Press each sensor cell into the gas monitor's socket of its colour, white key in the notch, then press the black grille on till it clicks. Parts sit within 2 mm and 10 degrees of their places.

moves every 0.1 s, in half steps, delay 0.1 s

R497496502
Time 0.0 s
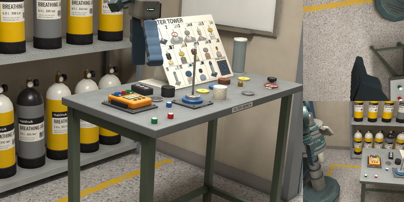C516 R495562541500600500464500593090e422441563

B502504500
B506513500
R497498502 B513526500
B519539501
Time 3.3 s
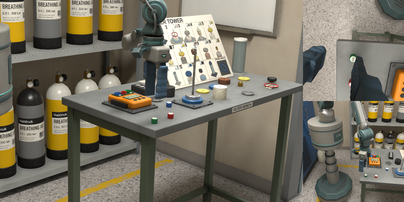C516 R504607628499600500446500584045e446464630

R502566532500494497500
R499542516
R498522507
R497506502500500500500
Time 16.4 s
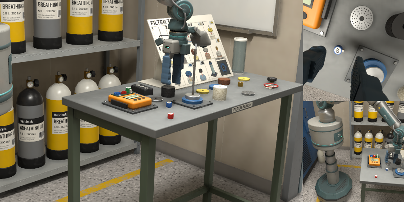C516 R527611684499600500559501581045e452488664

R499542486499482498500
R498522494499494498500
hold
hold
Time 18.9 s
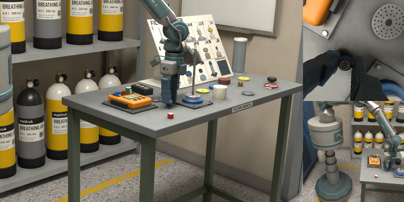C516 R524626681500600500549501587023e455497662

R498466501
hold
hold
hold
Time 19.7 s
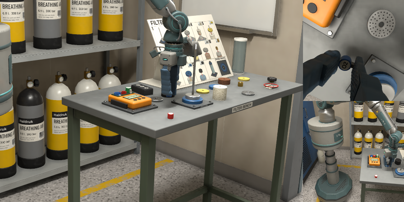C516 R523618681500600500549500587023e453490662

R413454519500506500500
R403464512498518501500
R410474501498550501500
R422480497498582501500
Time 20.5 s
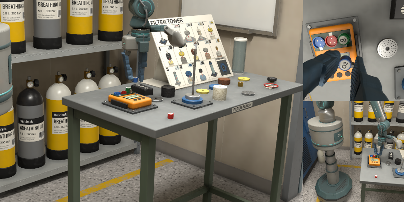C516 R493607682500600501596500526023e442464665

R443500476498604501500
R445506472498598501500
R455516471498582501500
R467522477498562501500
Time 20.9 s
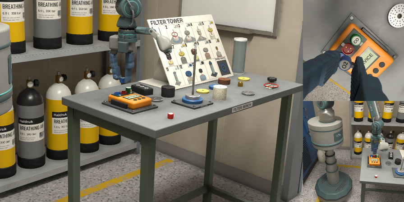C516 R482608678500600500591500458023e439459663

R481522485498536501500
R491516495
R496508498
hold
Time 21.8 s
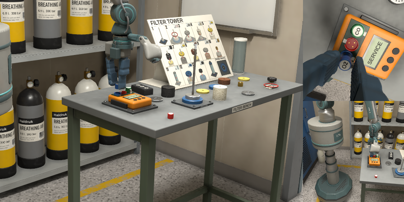C516 R479613675499600499579500439023e441461663

R498516501
R499514498
R499512498
R499510498
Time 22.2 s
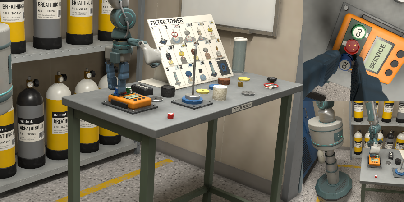C516 R479617675499600499579500439023e442464664

R497508500
R497504500
hold
hold
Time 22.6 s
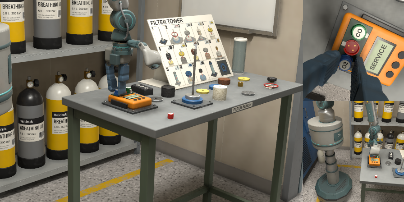C516 R479618675500600499579500439023e443466664

R500498500500500500500
hold
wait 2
R497498500
hold
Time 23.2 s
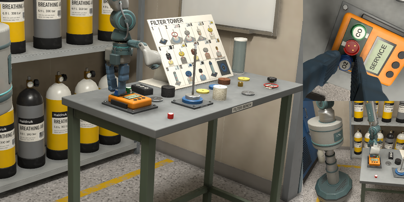C516 R479618675500600499579500439023e443466664

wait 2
R497498500500500500514
R497500500500500500509
R498504501
hold
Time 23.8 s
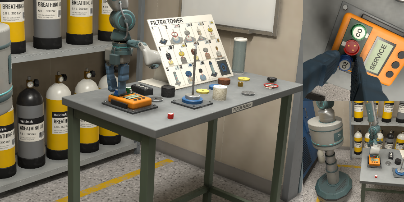C516 R479618675500600499579499439029e443465664

R497500500
R499496498
R500490497
R500484497
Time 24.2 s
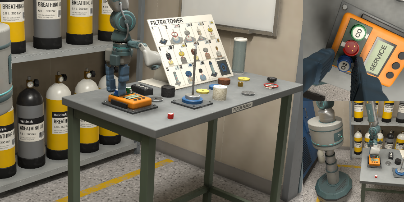C516 R479618675500600499579500439032e443466664

R499480498
R497472500
R503464498500496500513
R517462489500480500500
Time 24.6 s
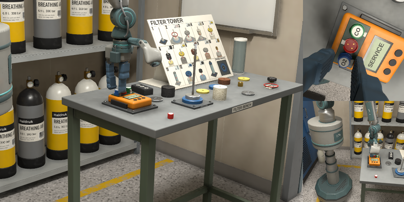C516 R479615675500600499579500439032e442463663

R534468479500458500500
R550480469500430500500
R557490463501408502500
R558498460501398502500
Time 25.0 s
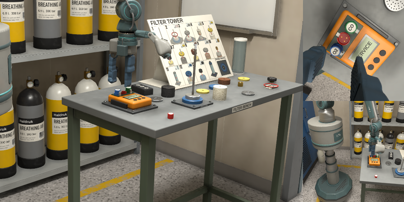C516 R485609671500600499593500463045e441460659

R556500462502396499500
R553502464502394499500
R551502468502394499500
R551502468502396499500
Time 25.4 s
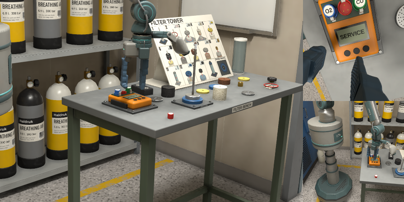C516 R497609664499600500594501533045e445465653

R550504466502396499500
R551506465500396497500
R553510467500396497500
R554514466500398500500
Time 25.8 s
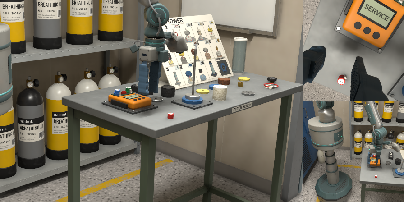C516 R508611657500600500548500588045e449471649

R553518467500404500500
R544524471500420500500
R531528478500442500500
R517524489500470500500
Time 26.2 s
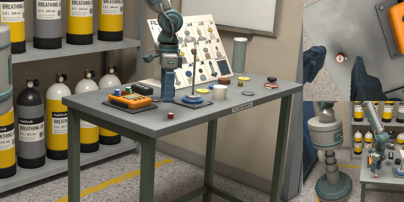C516 R518615650500600500484500599045e453480644

R505516496499490498500
hold
hold
hold
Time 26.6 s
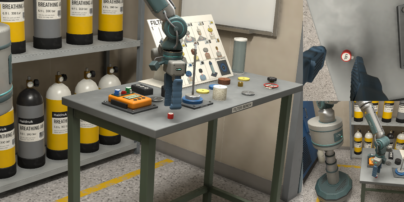C516 R521619648500600499470501595045e455485644

hold
R498510501500496500493
R497524502500494500487
R496536501500494500500
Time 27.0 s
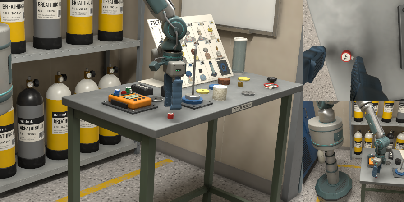C516 R521620648500600499469501595043e455485644

R496534501
R497526500
R498514501
R498506501
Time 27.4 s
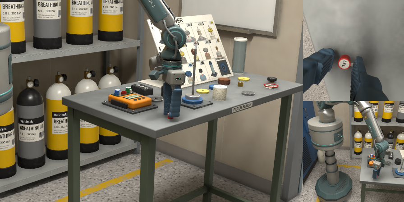C516 R521627648500600499467501594032e457491644

hold
hold
R497496500500500500482
hold
hold
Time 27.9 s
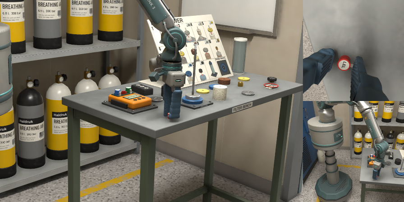C516 R521627649500600499467501594032e457492644

hold
R497494502
R497486502
R498476501
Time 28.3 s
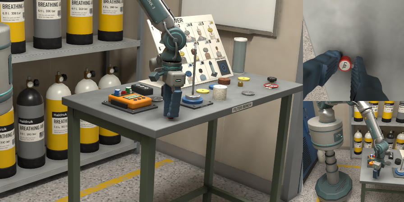C516 R521627648500600499467500594023e457492644

R498462501
R497456500
R498466501
hold
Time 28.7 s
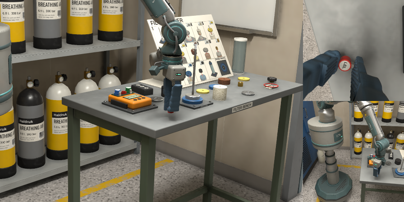C516 R521621649500600499467501594023e456487644

hold
hold
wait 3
R496496501
hold
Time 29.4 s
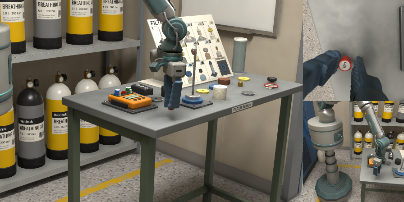C516 R521620649500600499467500594023e455486644

hold
hold
R494482505
R484466512502496499500
R459450535502488499500
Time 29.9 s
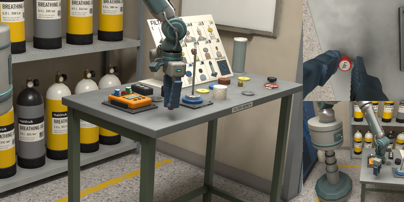C516 R520619649499600499467500594023e455485644

R430450557500480500500
R411456574498472501500
R404466579498468501500
R401476581500466503500
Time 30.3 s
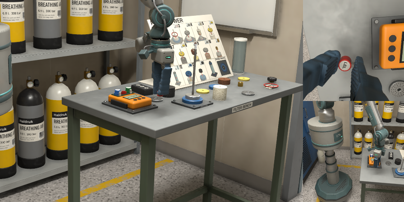C516 R509610659501600500456501590023e449471650

R401482581501466502500
R400490580501468502500
R405498576501470502500
R422514563500478503500
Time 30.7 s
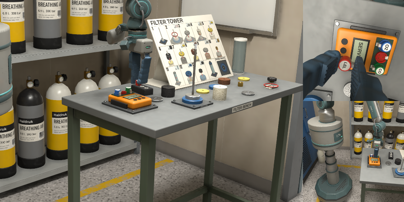C516 R492607673501600499438501578023e441461661

R444526546501484502500
R470526523
R488516507
R497506500
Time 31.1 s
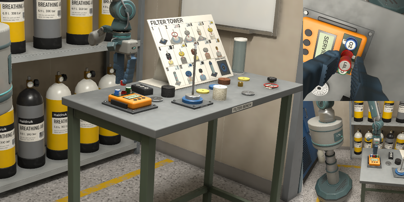C516 R478610685500600499427501569023e438461669

hold
R499498498
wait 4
R499498498
hold
hold
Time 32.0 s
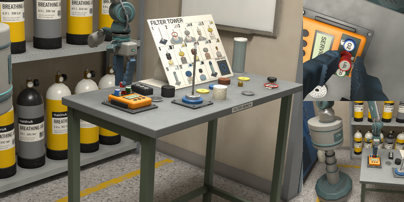C516 R478612685500600500427500568023e439462669

R502506499
R502514499
R502518499
R499516498
R499516498
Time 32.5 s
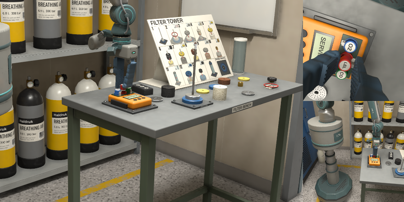C516 R478615685500600500427500569023e440464669

R499514498
R500512500
R499510498
hold
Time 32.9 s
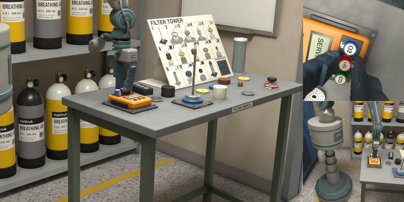C516 R478618685500600500427500569023e441467670

hold
R500498500
hold
hold
hold
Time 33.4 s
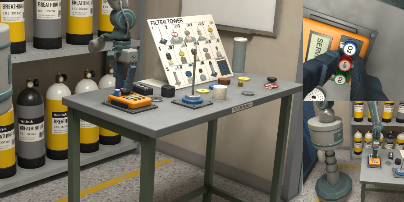C516 R478618685499600500427500569023e441467670

R497498500500500500500
hold
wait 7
R497500500500500500514
R499504498499500498509
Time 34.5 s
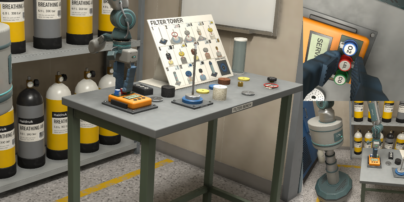C516 R478618685499600500427499569023e441467670

R499506498
hold
R500502500
hold
R500500500
R497496502
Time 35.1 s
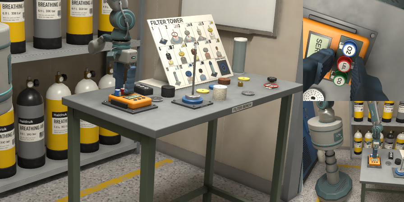C516 R478618685500600500427500568032e441467670

R497492502
R497486502
R497476500
R497466500
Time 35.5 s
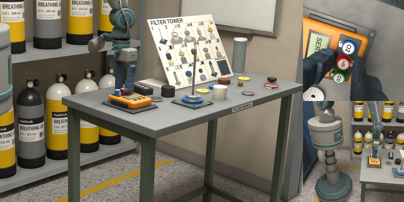C516 R478617685500600500427500569032e441466670

R502460509500492500530
R512460529500474500500
R522470551500450500500
R529484571500424500500
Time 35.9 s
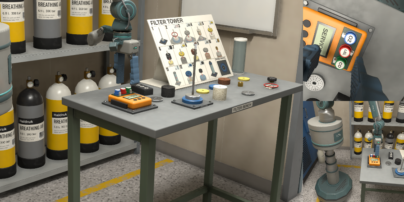C516 R479610689500600500420500560062e438461670

R534496580500406500500
R535502581500398500500
R534508580500398500500
R533514578500400500500
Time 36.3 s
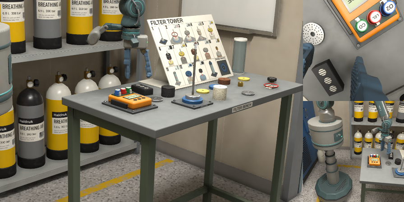C516 R486609705500600499400500499062e437466678

R529522571502410499500
R523530556502428499500
R515532536502452499500
R508524517502476499500
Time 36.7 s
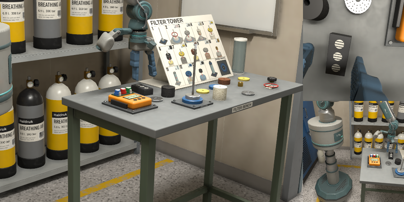C516 R492615718500600499417499444062e438476685

R501514504
hold
hold
hold
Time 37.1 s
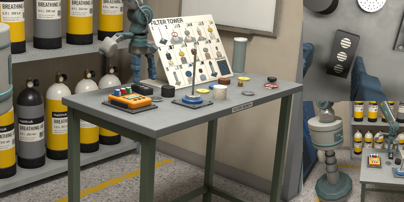C516 R493618720500600500421500439062e439481687

R500510497500500500495
R500522497500498500489
R498532497
R499530498
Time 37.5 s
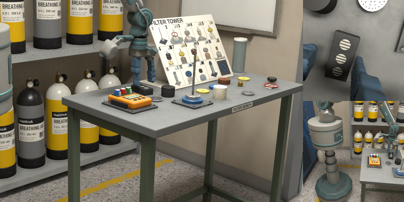C516 R493620719500600499421500439058e440483687

R499524498
R499516498
hold
hold
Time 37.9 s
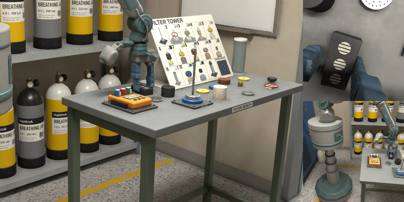C516 R493625719500600500421500439051e441487688

hold
R499498498500500500479
hold
hold
R499496498
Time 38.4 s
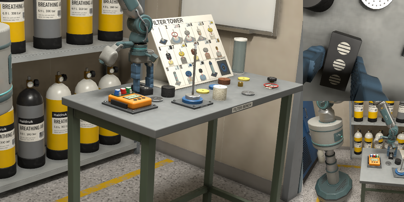C516 R493626719500600499421500439041e441488688

hold
hold
R499492498
R499482498
R499468498
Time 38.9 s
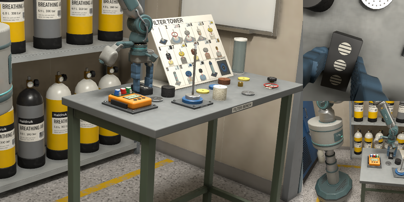C516 R493626719500600499421500439041e441487688

R498458497
R499460498
R499476498
hold
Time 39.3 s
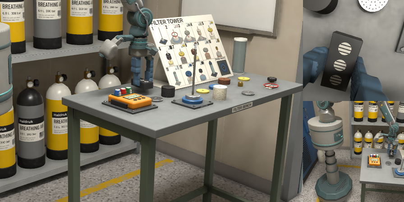C516 R493619719500600500421500439041e440482687

hold
R496484495500506500500
R494468489500516500500
R486452468500540500500
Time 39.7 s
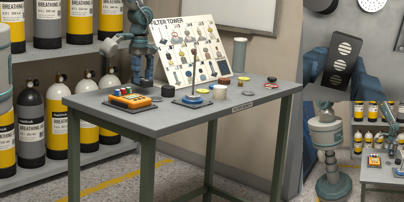C516 R493618719500600499420499440041e439481687

R475448448500564500500
R467452432500580500500
R465462426500588500500
R464474424500590503500
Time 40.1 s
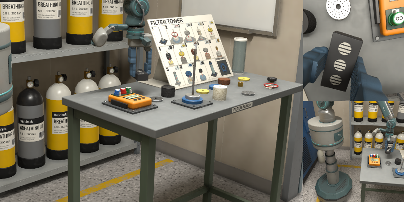C516 R489609711501600500403501475041e437469681

R464480424500590503500
R464486424498588501500
R464492424500584500500
R468510436500570500500
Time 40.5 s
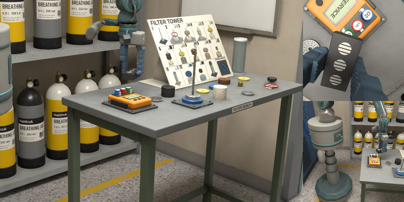C516 R482605696500600500407500537041e435460673

R476524453500550500500
R486528475498526501500
R494516492
R497506500499502498500
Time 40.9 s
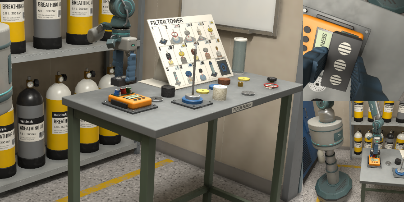C516 R477609686499600500427500568041e437459669

R497500500
hold
hold
hold
